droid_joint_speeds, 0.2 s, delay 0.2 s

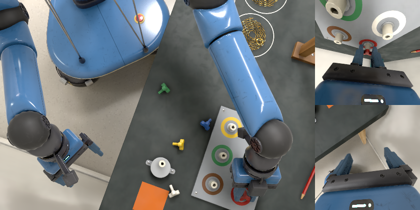R joints 3 11 107 6 -92 156, 581 -215 804, 44 8 -89, 36 -93 9, 94. L joints -4 49 46 15 -62 -27, 811 118 831, 53 -27 -81, 46 89 0, 26. Torso joints 569. Camera 606 -24 1608, -10 6 -99, 43 90 1

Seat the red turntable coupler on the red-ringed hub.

[0.00, 0.00, 0.00, 0.00, 0.00, 0.00, 0.00, 0.00, 0.01, -0.03, 0.00, 0.02, -0.01, 1.00, 0.000]
